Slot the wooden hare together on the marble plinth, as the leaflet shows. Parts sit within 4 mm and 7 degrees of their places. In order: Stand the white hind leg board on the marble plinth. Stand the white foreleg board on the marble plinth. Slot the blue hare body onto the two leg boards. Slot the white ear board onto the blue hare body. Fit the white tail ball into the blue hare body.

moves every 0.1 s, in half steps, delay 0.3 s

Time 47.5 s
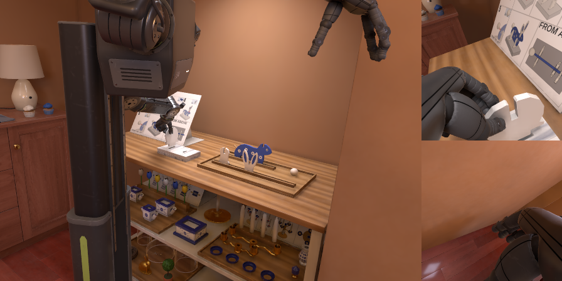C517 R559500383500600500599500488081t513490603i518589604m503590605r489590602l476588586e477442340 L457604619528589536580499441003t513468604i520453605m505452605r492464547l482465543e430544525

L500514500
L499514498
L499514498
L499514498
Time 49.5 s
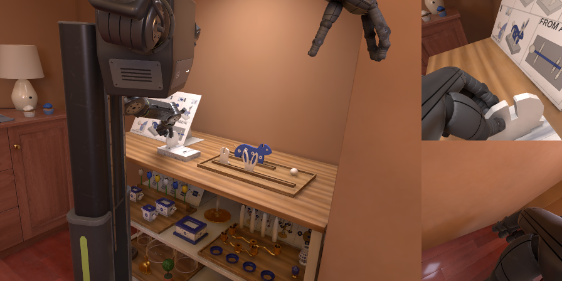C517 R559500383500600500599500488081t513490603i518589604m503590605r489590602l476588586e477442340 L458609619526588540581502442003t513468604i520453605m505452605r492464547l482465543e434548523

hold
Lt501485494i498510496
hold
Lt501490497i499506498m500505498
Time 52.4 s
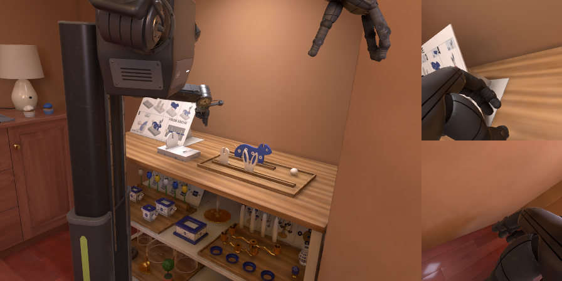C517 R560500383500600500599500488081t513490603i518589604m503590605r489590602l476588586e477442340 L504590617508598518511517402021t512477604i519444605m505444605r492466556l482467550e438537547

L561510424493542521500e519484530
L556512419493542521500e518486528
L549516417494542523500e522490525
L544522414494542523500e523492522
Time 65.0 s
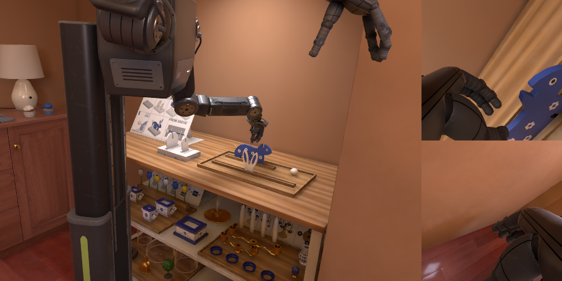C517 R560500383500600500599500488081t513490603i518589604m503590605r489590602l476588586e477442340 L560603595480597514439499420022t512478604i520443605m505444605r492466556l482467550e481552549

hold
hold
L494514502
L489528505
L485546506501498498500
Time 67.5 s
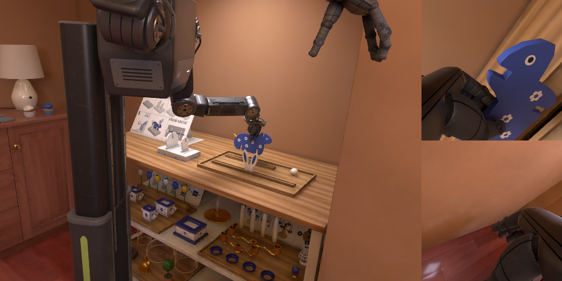C517 R560500383500600500599500488081t513490603i518589604m503590605r489590602l476588586e477442340 L556600598481597514441500419003t512470604i520455606m505454605r492466551l482467546e479553548

L380448566499500502500r500499498l500500498
L373456559499500502500
L369460552499500502500
L365466543499500502500
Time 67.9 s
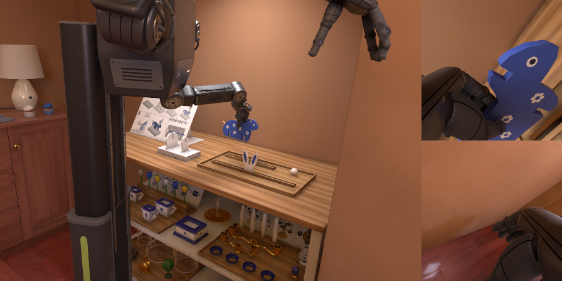C517 R560500383500600500599500488081t513490603i518589604m503590605r489590602l476588586e477442340 L540589608480597513441499419003t512470604i521456606m505454605r492466549l482466544e467547554

L360470534499500502500r500499499l500499500
L357476523499500502500
L354482513499500502500e407464460
L353490503499500502500e417478445
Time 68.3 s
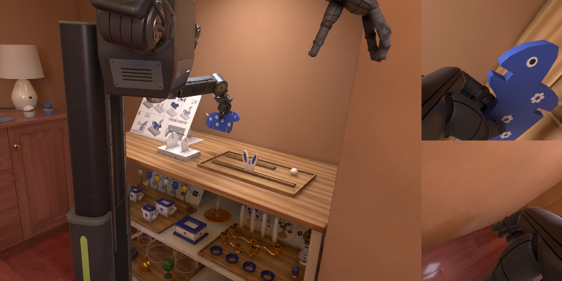C517 R560500383500600500599500488081t513490603i518589604m503590605r489590602l476588586e477442340 L516582618479597511441497420003t512470604i521456606m505454605r492465548l482465543e448541552

L355498494e430494431
L361510488499500502500e452516420
L377522483499500502500e462516426
L402534485e473512441
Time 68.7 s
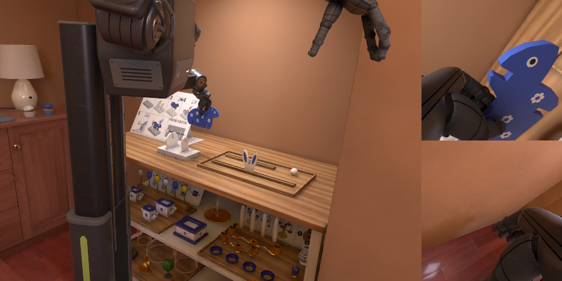C517 R560500383500600500599500488081t513490603i518589604m503590605r489590602l476588586e477442340 L494580619479597511440496420003t512470604i521456606m505454605r492465547l482465543e437537546

L434542488499500502500
L462536492
L482524495
hold
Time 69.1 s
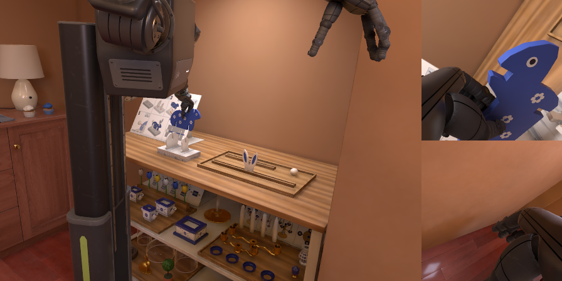C517 R559500383500600500599500488081t513490603i518589604m503590605r489590602l476588586e477442340 L474585617478597510440495420003t512470604i521456606m505454605r492465547l482465543e429539533

hold
hold
hold
L499502498505496494500
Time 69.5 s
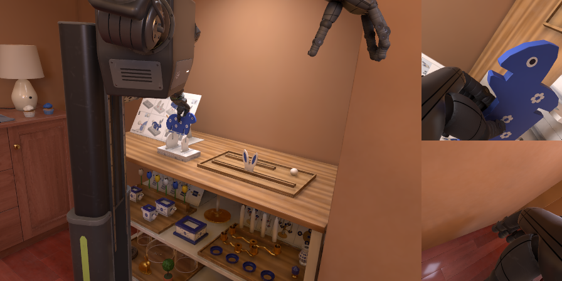C517 R559500383500600500599500488081t513490603i518589604m503590605r489590602l476588586e477442340 L472588617477597510440494420003t512470604i521456606m505454605r492465547l482465543e428540531

L497506497515490485500t504483494i496511495r499499500
L497510497518488482500
L499512496
L499512496
L499514498
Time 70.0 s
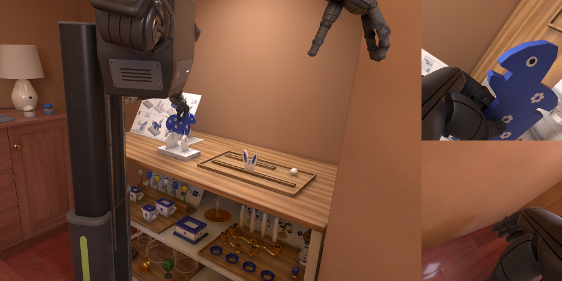C517 R559500383500600500599500488081t513490603i518589604m503590605r489590602l476588586e477442340 L472589616483597514444502418003t512471604i519455606m505455605r491464547l482465543e429542527

L500514500
L500514500
L500514500
L500514500
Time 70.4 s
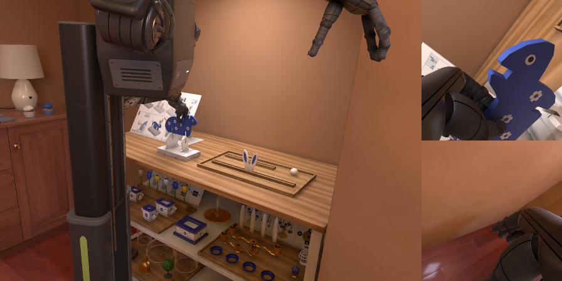C517 R559500383500600500599500488081t513490603i518589604m503590605r489590602l476588586e477442340 L472591616485597516445505417003t512471604i519455606m505455605r491464547l481465543e430544525

L500514500t503482493
L500514500
L499514498
L499514498
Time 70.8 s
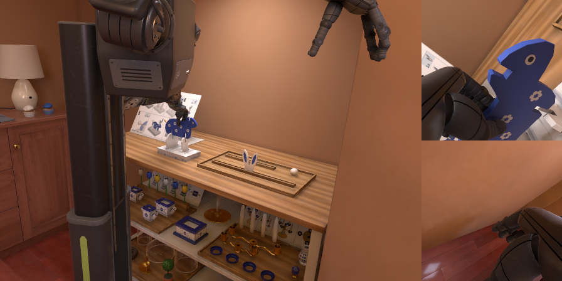C517 R559500383500600500599500488081t513490603i518589604m503590605r489590602l476588586e477442340 L472594616485597516445505417003t512471604i519455606m505455605r491464547l481465543e430545525

L499514498
L500514500
L500514500
L500514500
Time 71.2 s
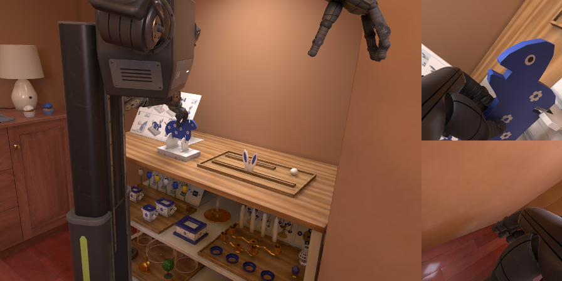C517 R559500383500600500599500488081t513490603i518589604m503590605r489590602l476588586e477442340 L472596616485597516445505417003t512471604i519455606m505455605r491464547l481465543e431545525

L498514499t502483494i499511496
L498498501
hold
L497496503
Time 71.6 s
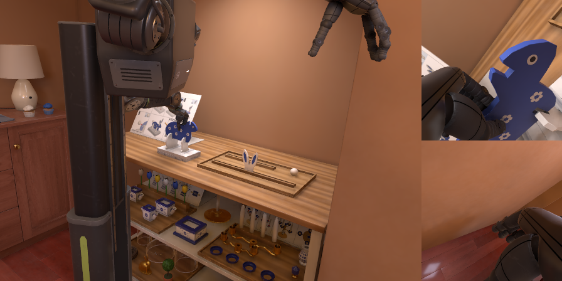C517 R560500383500600500599500488081t513490603i518589604m503590605r489590602l476588586e477442340 L472598616485597517445506417003t512470604i519455606m505455605r491464547l481465543e432546525

hold
hold
hold
L499498498
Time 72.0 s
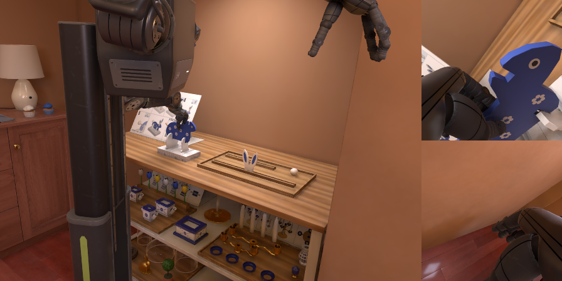C517 R559500383500600500599500488081t513490603i518589604m503590605r489590602l476588586e477442340 L472598616485597516445505417003t512471604i521456606m505455605r491464547l481465543e432546525

L498500501499498498500t503481493
L498504501
L500508500499498496500
L500510500499498498500
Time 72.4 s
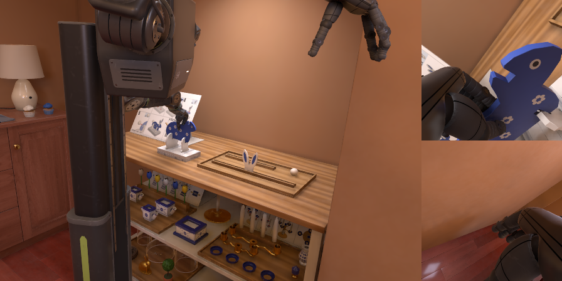C517 R560500383500600500599500488081t513490603i518589604m503590605r489590602l476588586e477442340 L472598616485597516445505417003t512471604i521456606m505455605r491464547l481465543e432546525

L500512500
L500512500
L500514500
L499514498
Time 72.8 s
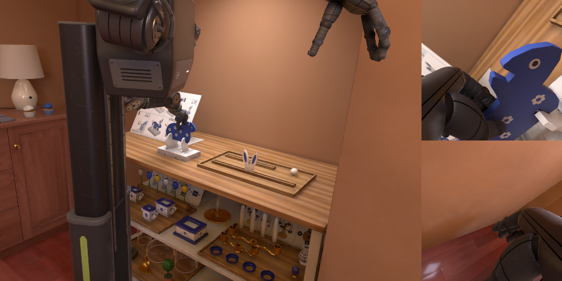C517 R559500383500600500599500488081t513490603i518589604m503590605r489590602l476588586e477442340 L472599616486598516446506416003t512471604i521456606m505455605r491464547l481465543e432546525

L499514498
L499514498
L500514500
L500514500
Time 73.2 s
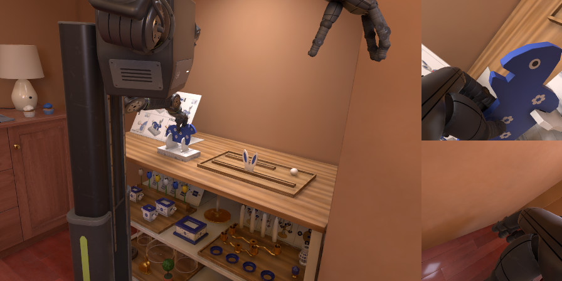C517 R559500383500600500599500488081t513490603i518589604m503590605r489590602l476588586e477442340 L472601616486598516446506416003t512471604i521456606m505455605r491464547l481465543e433547525

L500514500
L500510500
L500506500
hold
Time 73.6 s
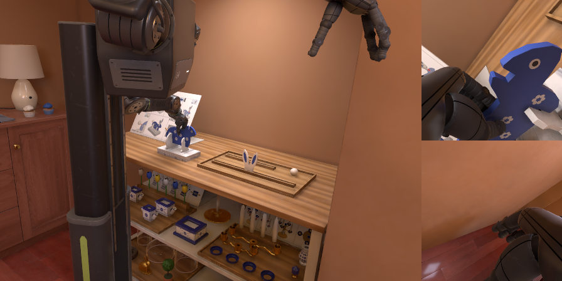C517 R559500383500600500599500488081t513490603i518589604m503590605r489590602l476588586e477442340 L472604616486598516446506416003t512471604i521456606m505455605r491464547l481465543e434548525

hold
hold
Lt502490497i498505498m500504498
L499498498t501500500i500501500m500501500
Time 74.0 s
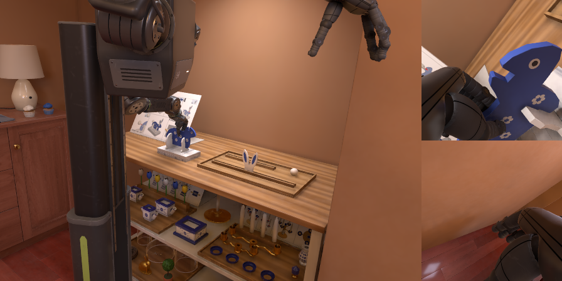C517 R559500383500600500599500488081t513490603i518589604m503590605r489590602l476588586e477442340 L472605617486598516446506416003t512471604i521456606m505455605r491464547l481465543e434548525

Lt500501500i500499500m500499500
L499494498t500501500i500499500m500498500
L503478497t500501500i500495501m500498500
L506454492t500502500i500495500m500497500
L511424488t501508500i501486499m500491500r500502502l500501502
L518402484t501506500i500491499r500501502
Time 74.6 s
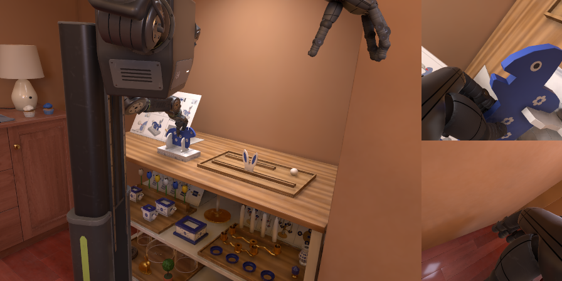C517 R559500383500600500599500488081t513490603i518589604m503590605r489590602l476588586e477442340 L472605616486598516446506416007t512474605i520456606m505453605r491464547l481465543e434548525

L547400489498502501500t501502500i500491498r500501505l501502504
L576414497i500496499r500501504l501501502
L609440508499502502500i500498500l501502503
L629466515499502502500r500500502
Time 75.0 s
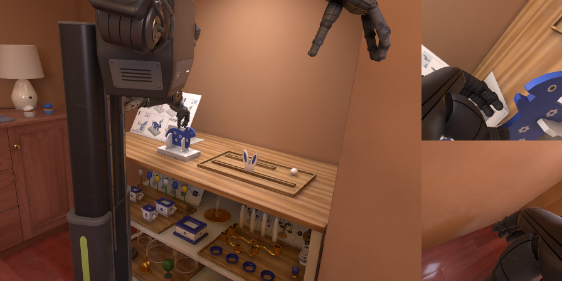C517 R559500383500600500599500488081t513490603i518589604m503590605r489590602l476588586e477442340 L474592614486598516446506416022t512480605i520446606m505445605r491465549l481466545e431546524

L641486513499502502500l500501502
L643498507499502502500r500500502
L644504494499502502500
L642508480l501499501
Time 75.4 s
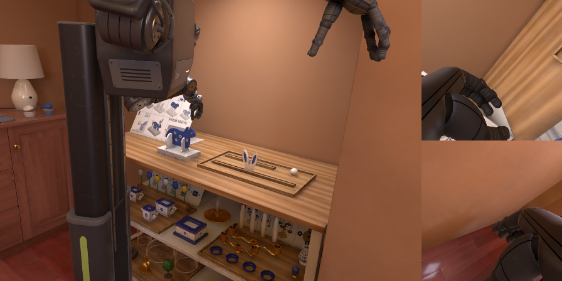C517 R559500383500600500599500488081t513490603i518589604m503590605r489590602l476588586e477442340 L492583615485598515445504417023t513478605i520443605m505444605r491466553l482468548e436547531

L637514463501502502500r500500501
L630518446501502502500l500499501
L619522428
L608524411498504501500
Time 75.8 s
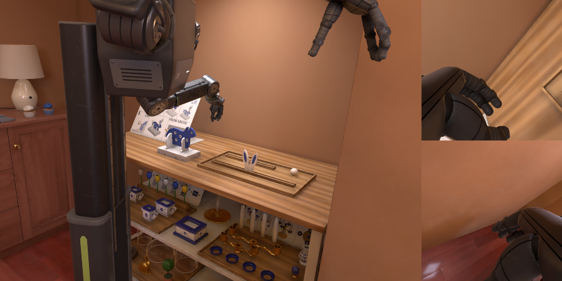C517 R560500383500600500599500488081t513490603i518589604m503590605r489590602l476588586e477442340 L516584614483598514445502417023t513478605i520443605m505444605r491466555l482468549e451552540

L593526396498504501500
L579528384
L564532375499502502500
L553534372499502502500
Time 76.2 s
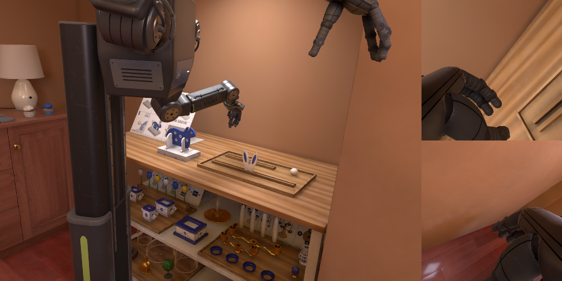C517 R560500383500600500599500488081t513490603i518589604m503590605r489590602l476588586e477442340 L535588602482597514443502418023t513478605i520443605m505444605r491466555l482467550e464557539

L542534378
L532532389498502501500
L521532413498502501500
L513530438
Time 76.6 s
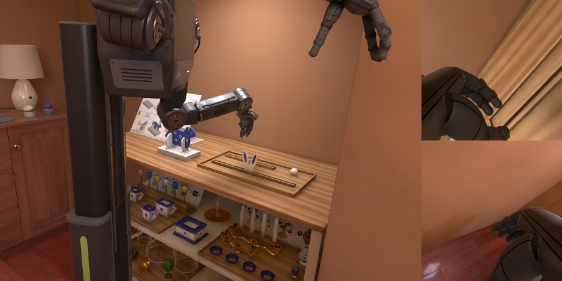C517 R560500383500600500599500488081t513490603i518589604m503590605r489590602l476588586e477442340 L546594582481597514442501418023t513478605i520443605m505444605r491466555l482467550e471562531

L507522465
L501512483
hold
hold
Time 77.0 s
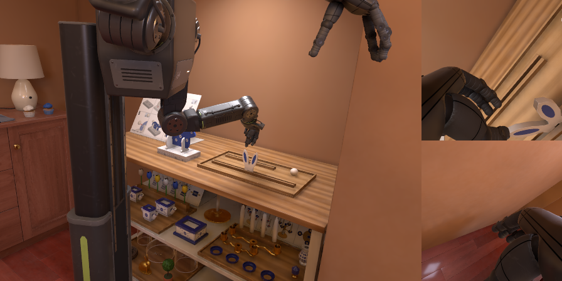C517 R560500383500600500599500488081t513490603i518589604m503590605r489590602l476588586e477442340 L550599567480597514442500419023t513478605i520443605m505444605r491466555l482467550e472565522

hold
L495514504
L491530505
L488546508
L486554508t500496500i500503500m501503500
